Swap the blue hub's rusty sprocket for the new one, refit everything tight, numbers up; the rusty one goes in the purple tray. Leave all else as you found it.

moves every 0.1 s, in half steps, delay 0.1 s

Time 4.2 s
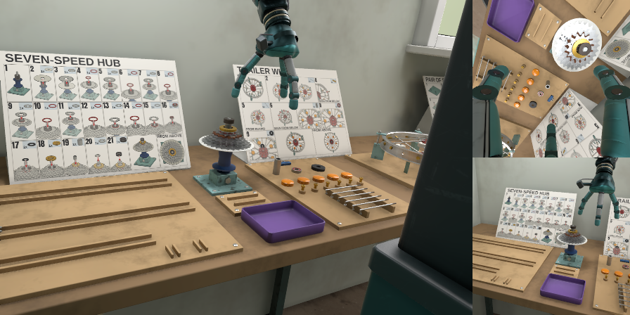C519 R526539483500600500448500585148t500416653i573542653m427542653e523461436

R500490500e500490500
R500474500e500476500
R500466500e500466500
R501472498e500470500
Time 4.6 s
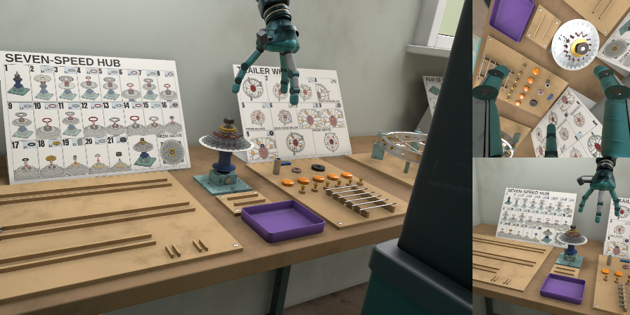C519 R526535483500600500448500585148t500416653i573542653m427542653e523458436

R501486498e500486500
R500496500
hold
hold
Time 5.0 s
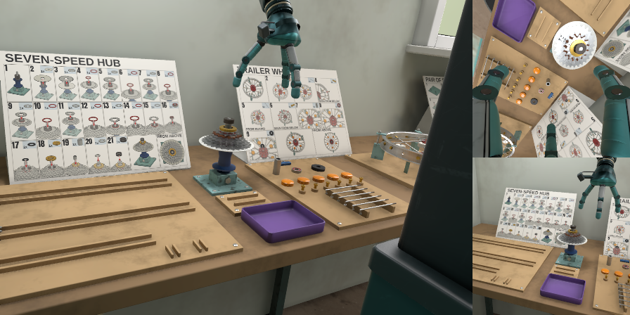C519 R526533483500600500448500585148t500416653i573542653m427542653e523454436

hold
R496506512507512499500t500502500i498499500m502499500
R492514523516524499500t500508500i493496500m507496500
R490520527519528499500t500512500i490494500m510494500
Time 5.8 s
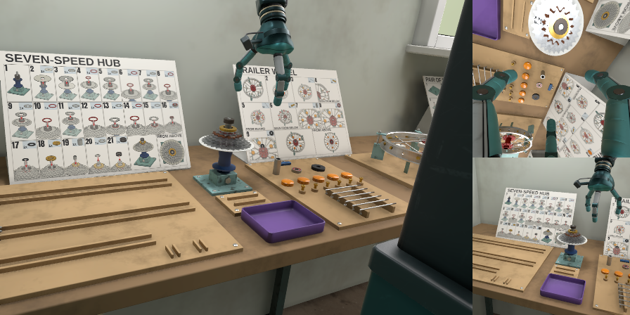C519 R524537491504599516473486595120t500431653i559534653m441534653e523458435

R494514520513530500500t500506500i491495500m509495500
R493512517512530502500t500507500i490495500m509495500e503544490
R493512514512530504500t500508500i490494500m510494500e504560484
R494512511512530504500t500508500i490494500m510494500e503552486
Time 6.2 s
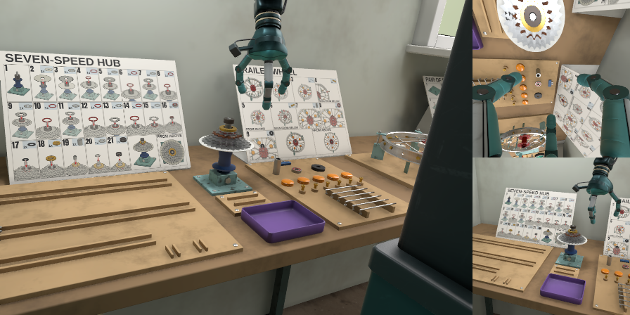C519 R522540495507597524496476597097t500439653i547527653m452528653e523464434

R495510509510530503500t500508500i490494496m510494496e502536488
R494508506510532503500t500508500i490494491m510494491e502528492
R493510505509532505500t500508500i490494487m510494487e500528491
R492510502506532506500t500511496i492495488m509495488
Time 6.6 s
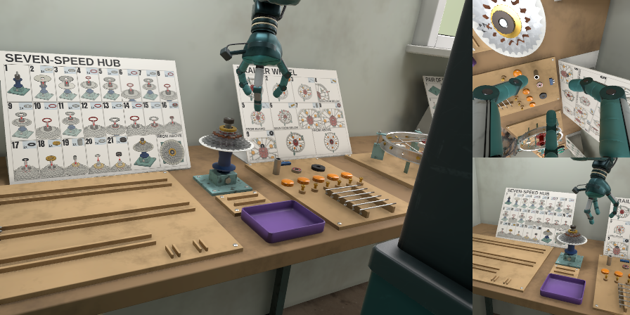C519 R522542497511595529516470594073t500448653i535520649m464521649e524473431

R493510501506532506500t500512491i497498494m503498494
R493508501506532506500t500512488i498499497m502499497
R493508496503532506500t500510490i500500499m500500499
R492506494503532506500t500505500i496497497m504497497
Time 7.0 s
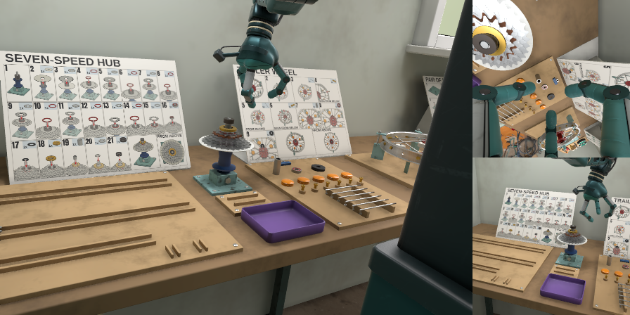C519 R520544497515594530542466584050t500465642i528516637m472516637e524478429

R491508491503530506500t500496504i499500499m501500499
R490508490501530507500t500499499
R488506489500532509500t500503495i499500500m501500500
R485506485499534511500t500505496i495497498m505497498
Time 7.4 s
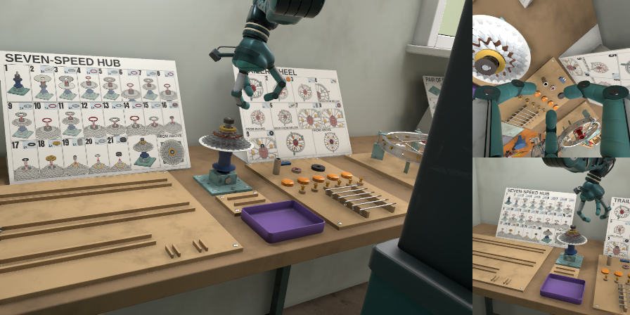C519 R518545495517595527563468571047t500466642i526515636m474515636e524484426

R484506483497532510500t500502496i501500500m499500500
R485506481497530510500i502501501m498501501
R485504481496530512500
R484504478493530512500
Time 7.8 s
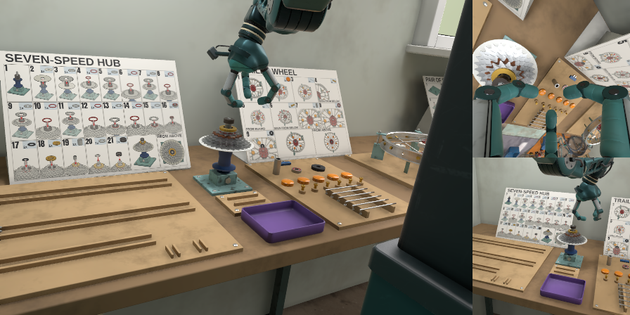C519 R514547491516596521580475554044t500469637i526515636m474515636e525490423

R482504475493530512500
R480502474492528511500
R479502471491528513500
R477500470491528513500
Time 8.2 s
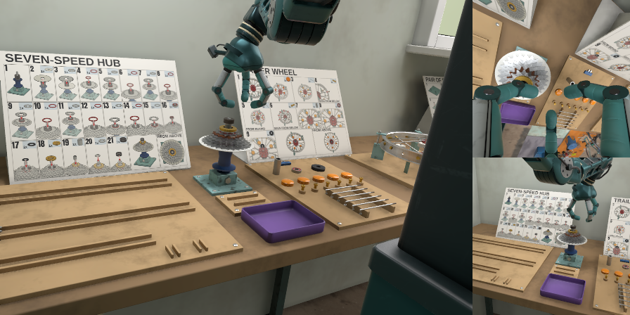C519 R510547485511599513592485536045t500469636i526515636m474515636e525495419

R477500467488528514500
R475496466488526514500
R477496467488524514500
R484498478491514509500
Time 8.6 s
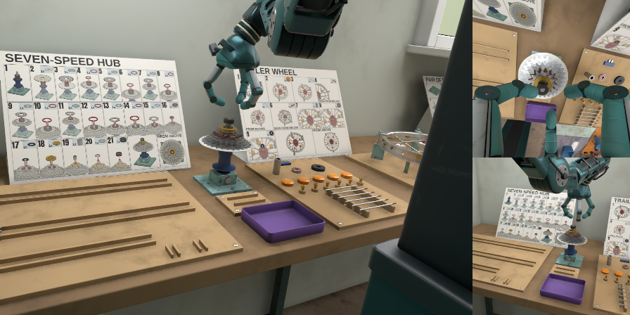C519 R505547478502600503598497517045t500469636i526515636m474515636e526500415

R495498493496506503500
hold
hold
R500512500500514500500t500501500i498499500m502499500
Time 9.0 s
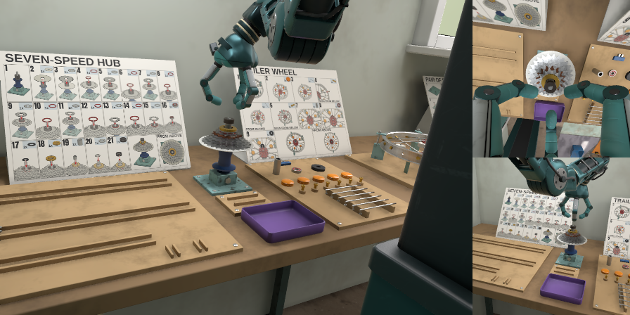C519 R503547476500600500599500513045t500469636i526515636m474515636e526502414

R500522500500530500500t500503500i497498500m503498500
R498524499500536500500t500503500
R497524501503538499500i498499499m502499499
R497524501503538499500t500504498i495497497m505497497
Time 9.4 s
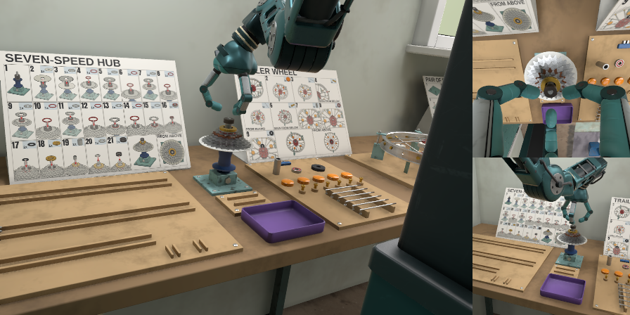C519 R503551476500600500600500491039t500472636i524514636m476514636e526505411

R498524499500536500500t500501499i498499499m502499499
R498524499500536500500t500500501i501501501m499501501
R499522502500542500500
R500514500500564500500
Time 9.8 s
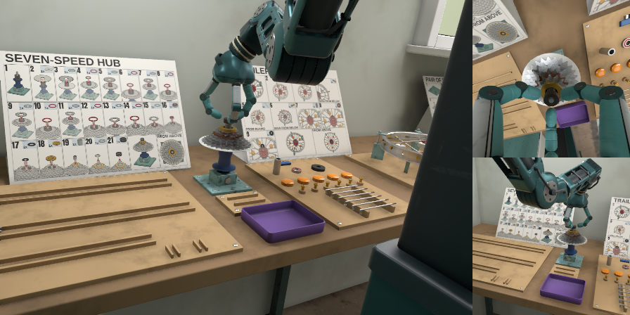C519 R503556476500600500593500464036t500473636i522513635m478513635e526509406

R500506500503590499500
R499502497503602499500
R498498499502596501500
R497498501502560501500
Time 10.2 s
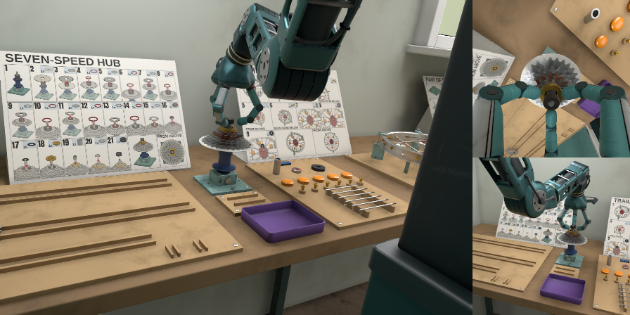C519 R503558476500600500552500414038t500473637i523514636m477513636e523515398

R497500501500522500500
hold
hold
R502500496t500503499i498499500m502499500
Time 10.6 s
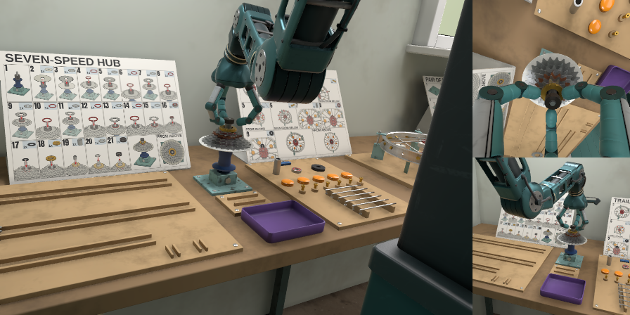C519 R503557476500600500535500407038t500473637i523514636m477513636e522515397

R503498495t500509499i493496500m507496500
Rt500512500i490494501m510494501
R500498500500494500500t500501499i497498498m503498498
R500500500498468499500t500506495i490494492m510494492
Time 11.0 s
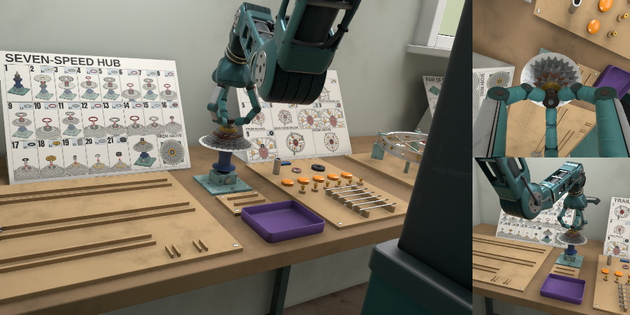C519 R503557476500600500536500407022t500481637i517510637m483510637e522516396

R501502498498436499500t500514489i482489483m518490483
R501500498500410500500t500517488i480488482m520488482
R502498501500396500500t500514491i482490486m517490487
R502498501499388502500t500515489i480488483m518489484
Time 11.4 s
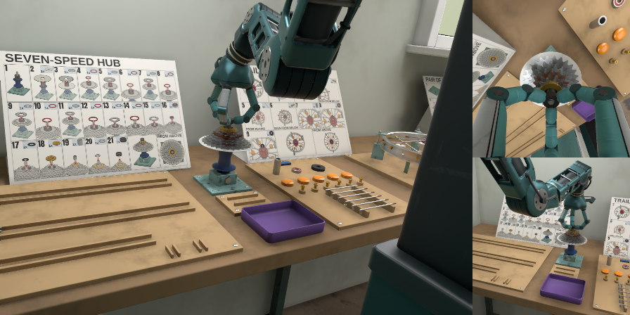C519 R503558475501600500571499429019t500482634i516509634m486508633e524514399

R501498503499386502500t500517488i477487480m521488482
R501498503499386502500t500517487m521488481
R501498503499388502500i478487480
R499498502499388502500t500516488i478487481m520488482
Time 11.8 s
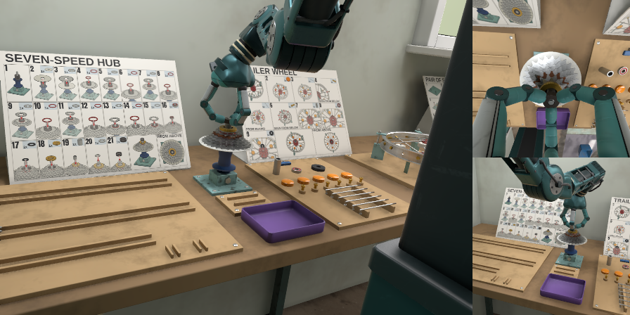C519 R503557475501600500599499515018t500482634i516509634m485508634e526505410

R499498502497392501500t500512491i483490486m516491487
R497498501497410501500t500504497i493496496m506496496
R497498501497432501500t500499500i500500501m500500501
R498498499498456499500t500499500i501501500m499501500
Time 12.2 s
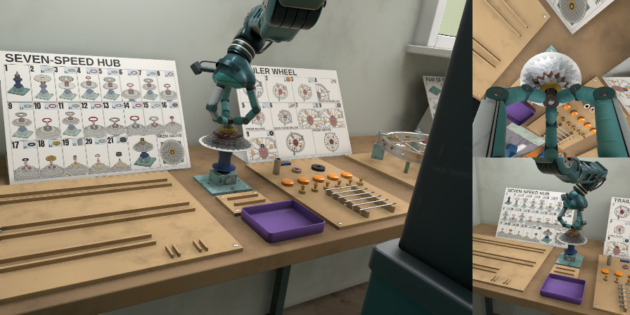C519 R503557476501600501569499572019t500482635i516509634m485508634e523489423

R498498499498498499500t500499500i502501500m498501500
R498500499500536500500t500498499i502501499m498501499
R501500498500564500500
R503500499500588500500
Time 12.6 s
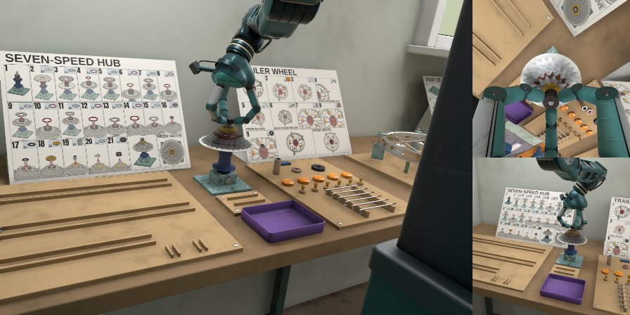C519 R503557476500600500570500572024t500479634i518510634m483510634e522487424

R503500499500606500500t500499500m499500500
R501502498500610500500t500499501i501500501m498501501
R499502497500612500500t500498502i501501502m498501502
R499500497500612500500m498501502
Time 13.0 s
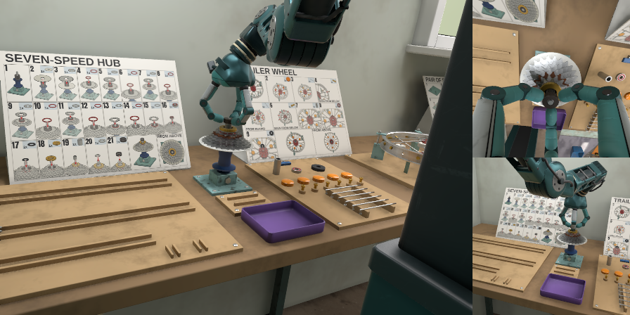C519 R503557476501600500600499503027t500478635i519511635m482511634e526503412

R499500497502612501500t500505502i498499502m502499502
R500500500503610499500t500505501i497498501m503498501
R498500499502604501500t500505500i496498500m504498500
R500500500500592500500t500501498i498499498m502499498
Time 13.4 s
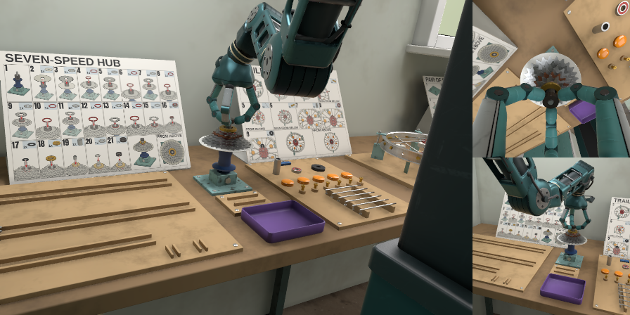C519 R503557476500600500570500428023t500480637i517510637m483510636e525513400

R498502499500552500500t500509493i489493491m511494491
R498500499501488498500t500516488i480488482m520489483
R501500498500434500500t500517487i478487480m522487480
R500498500500404500500t500513491i483490486m517490486
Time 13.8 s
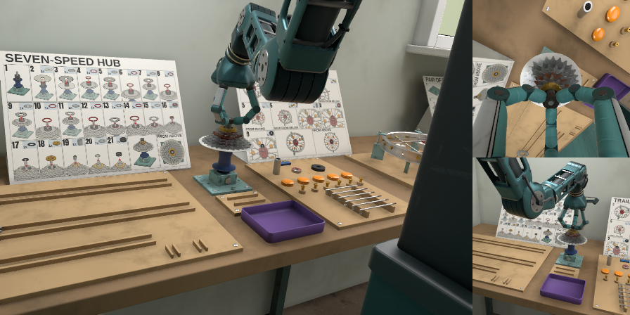C519 R503558475501600500556499417017t500482635i514508634m486508634e523515397

R500496500500392500500t500513492i484491488m516491488
R500496500500388500500t500514491i483490486m517490486
R500496500500388500500t500515489i481489484m518489484
R500498500498388499500t500514491i482490486m517490486
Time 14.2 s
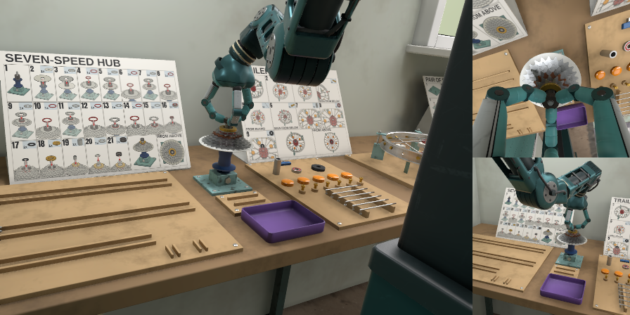C519 R503558476501600500598499481017t500482635i514508634m486508634e526510405

R500498500498388499500i483490487
R500498500499388502500t500513492i484491488m516491488
R499496497499398502500t500507496i490494494m509494494
R499498497498422499500t500501500i498499500m501499500
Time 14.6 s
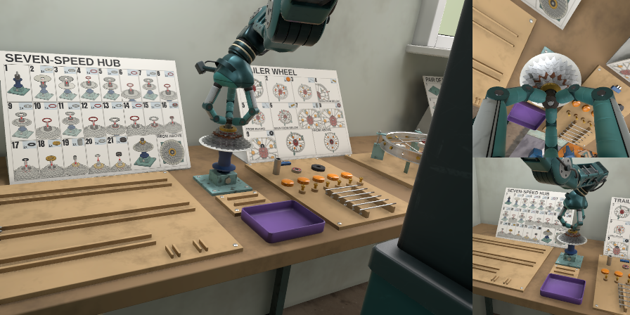C519 R503557476500600501580500560017t500482635i514508635m486508634e524495419

R499498497499440497500t500499500i500500499m500500499
R499500497500472500500t500499499i501500499m499500499
R499500497500518500500t500498499i501500499m499501499
R501500498500548500500t500498499i501501499m499501499
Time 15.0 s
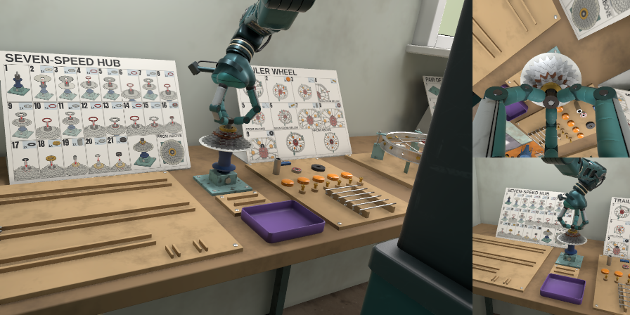C519 R503557476500600500555500583021t500481635i516509635m484509635e521482427

R501500498500574500500t500498500m499501500
R500500500500598500500m499501500
R500500500500610500500i501501500
R501500498502612501500t500499501i502501501m498501501
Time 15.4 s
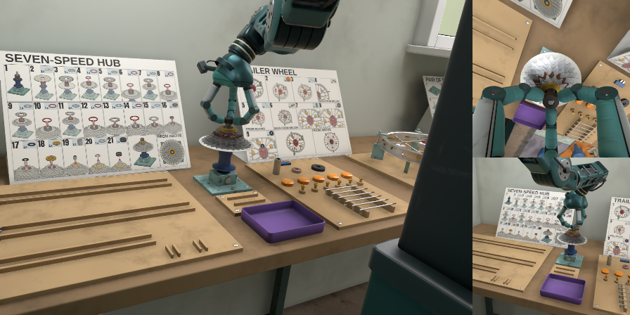C519 R503557476501600500594499535025t500478635i518510634m482510635e525497418

R499502497502610501500
R499502497500610500500t500501501i500500502m500500502
R498500499500612500500t500505501i497498501m503498501
R498500499503610499500
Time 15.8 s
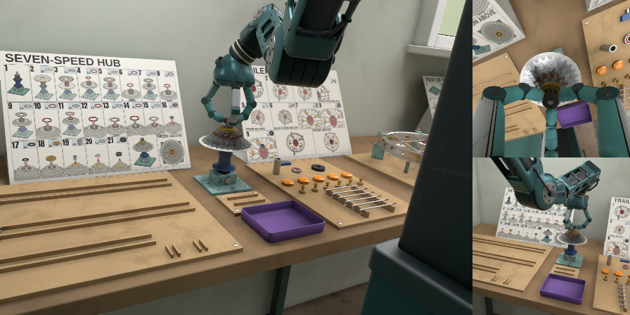C519 R503557475500600499589499454027t500478636i519511636m481511636e526510405

R498500499503600499500t500501500i499499500m501499500
R500500500500582500500t500506495i492495494m508495494
R500500500500528500500t500514489i482490485m518490485
R501500498500464500500t500519485i477487478m523487478
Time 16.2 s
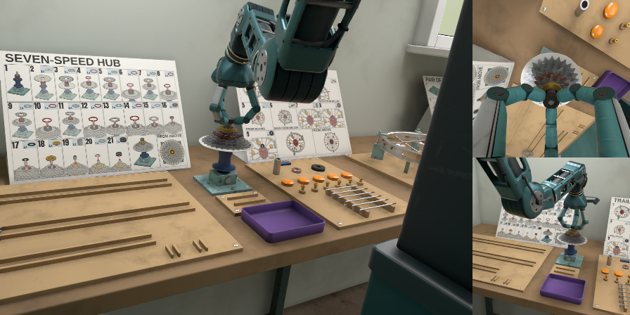C519 R503557476500600500543500410019t500482636i516509635m485509635e523515397

R503498499500420500500t500515490i480489484m519489484
R503496499500396500500t500512492i483490487m515491488
R503496499500388500500t500512492i482489486m516491487
R503496499499386502500t500514491i481489485m517490486
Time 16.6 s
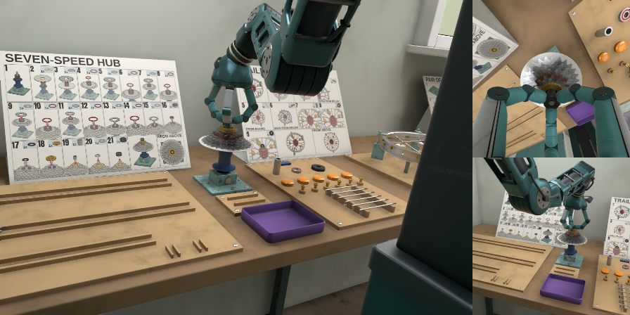C519 R503558475501600500587499450017t500483634i515509634m486508634e525513401

R502496501499386502500t500513491
R502496501499386502500i482489486m516491487
R502496501499386502500t500512492i483490487m515491488
R502498501497388501500t500510493i485491489m513492490
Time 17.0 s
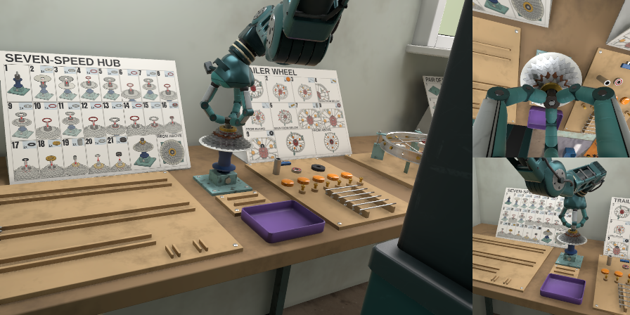C519 R503558475501600501595499530017t500483634i515509634m486508634e525503413

R500496500497406501500t500504497i493496496m506496496
R500496500497428501500t500499500i499500500m501500500
R500498500498444499500t500499500i501500500m499500500
R500498500500466500500t500499500m499501500
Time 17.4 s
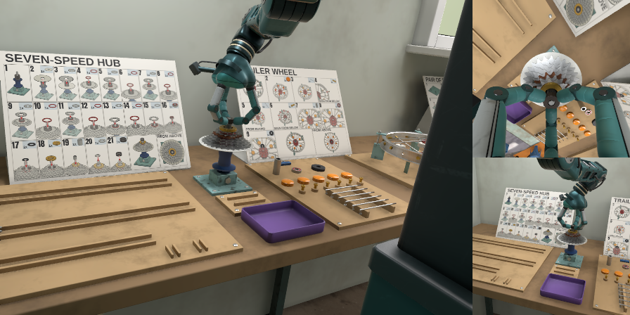C519 R503557475500600500563499578019t500482635i516509635m485508634e522486425

Rt500499499i501501499m499501499
Rt500498499i502501499m498501499
hold
R498498499498502499500
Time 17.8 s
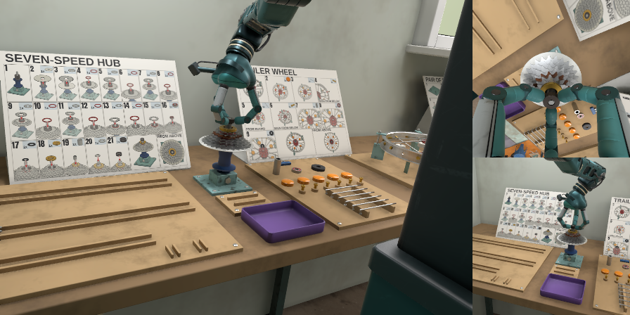C519 R503557476500600501550499586023t500479634i518510634m484510634e520480428

R498498499498516499500t500499501i501500501m498501501
R498498499500536500500t500498502i501501502m498501502
R501500498500566500500m498501502
R501498498500592500500
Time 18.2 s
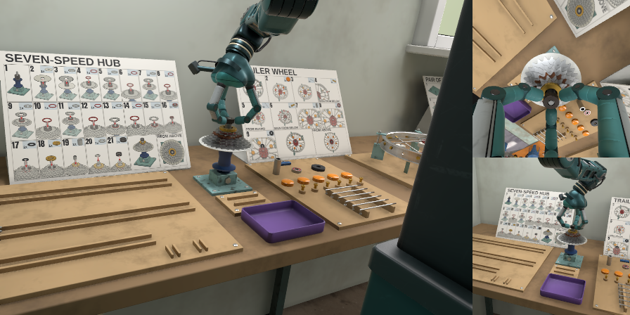C519 R503557476501600500566499575028t500477636i519511635m481511635e521485426

R501500498502606501500m499501501
R501502498502610501500
R501500498500612500500
R499500497500612500500
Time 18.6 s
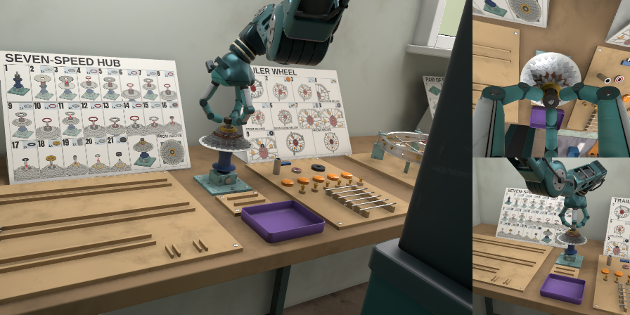C519 R503557476501600500600499506029t500477636i520511636m480511636e525502413

R498500499502612501500
R498500499502608501500t500502500i499499500m502499500
R498500499502590501500t500505500i496498500m504498500
R500500500500570500500m504498500
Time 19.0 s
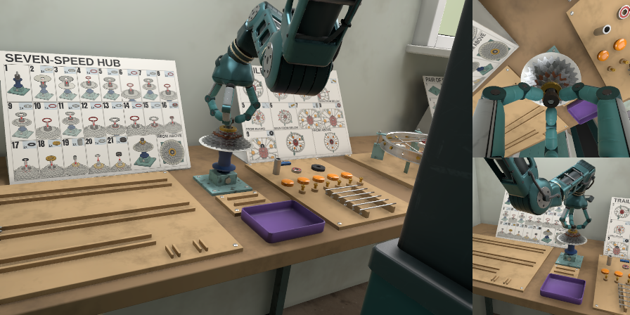C519 R503557475500600499574500432028t500478636i519511636m481511636e525513401

R500500500500560500500t500504500i496498500m504498500
R500500500501554498500t500500499i499499499m502499499
R498502499501518498500t500502498i496497497m505497496
R498502499500474500500t500505496i492495494m509495493
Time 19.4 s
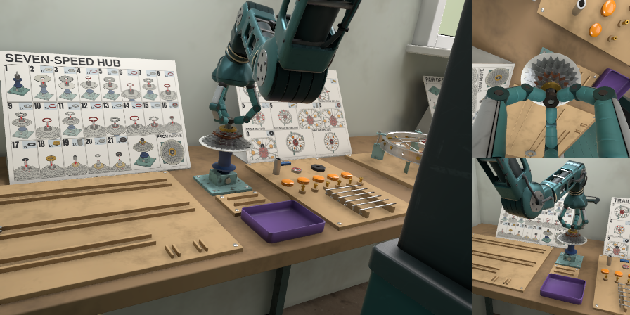C519 R503557475500600500540500408021t500481636i516509636m484509636e522515397

R500500500500438500500t500506496
R500500500500418500500t500503498i495497497m504497497
R500498500500408500500t500503498m505497497
R500498500500406500500t500504498i494496496m506496496
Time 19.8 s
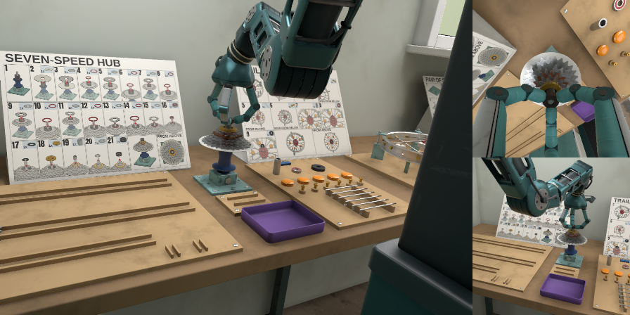C519 R503557475501600500578499437020t500481635i516509635m485509635e524514399

R500500500499406502500t500505497i493496495
R500500500499404502500i492495495m507496495
R500500500500404500500
R498500499498406499500t500505497
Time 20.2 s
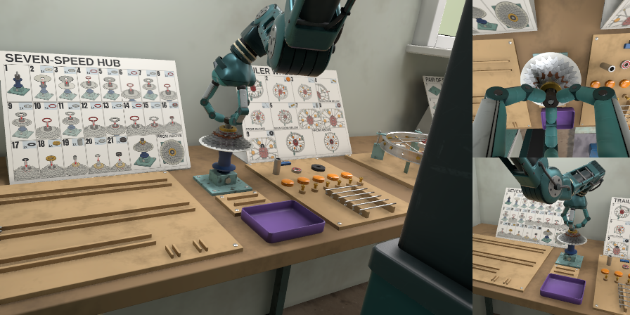C519 R503557476500600500600500504019t500481635i516509635m485509635e526506409

R498498499498406499500
R498498499500408500500t500504498i494496496m506496496
R498498499499424502500t500502499i497498498m502499498
R499498497500446500500t500499500i501500500m499500500
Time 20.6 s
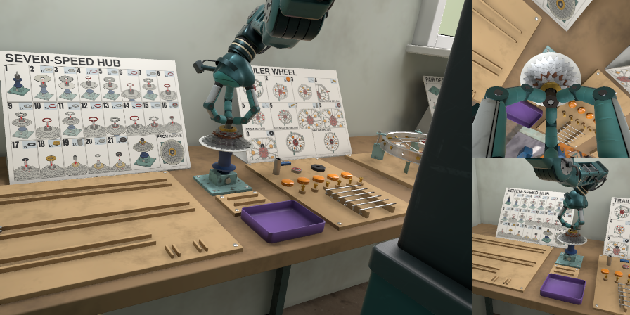C519 R503557476500600500575500566019t500481635i516509635m485509635e524493421

R499498497500486500500
R499500497500528500500t500498500i501501500m499501500
R500500500501562498500t500497500i502501500m498501500
R500500500501584498500
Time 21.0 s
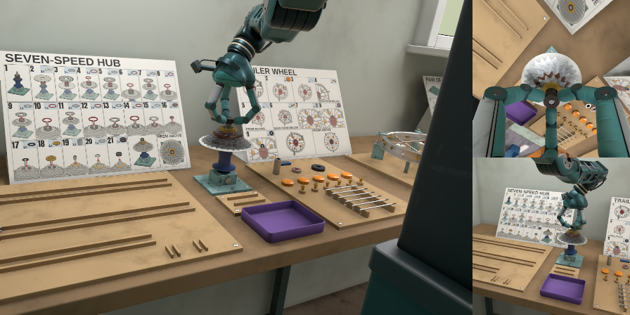C519 R503557475500600500575500566024t500480635i518510636m483510636e523490423

R500500500500594500500
R501502498500596500500m498501500
R500500500502594501500t500499501i501501501m498501501
R500500500502594501500
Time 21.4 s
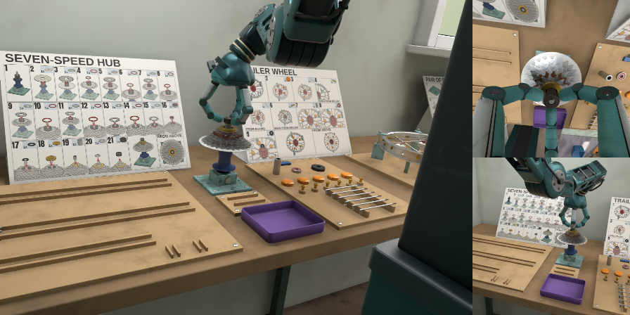C519 R503557475501600499599499512027t500478635i519511636m482511635e526503412

R499500497500594500500
R499500497500594500500t500502500i498499500m502499500
R498500499502594501500t500505500i496498500m504498500
R498502499503592499500i496498500m504498500
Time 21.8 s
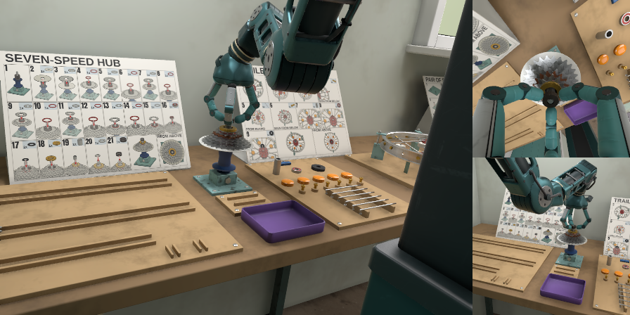C519 R503557475500600499578500438027t500478636i519511636m481511636e525512402

R500500500501576498500t500504500i496498500m504498500
R500500500500554500500t500500499i498499499m502499499
R500500500500514500500t500503497i495497496m505497496
R500500500500474500500t500506496i491495493m509495493
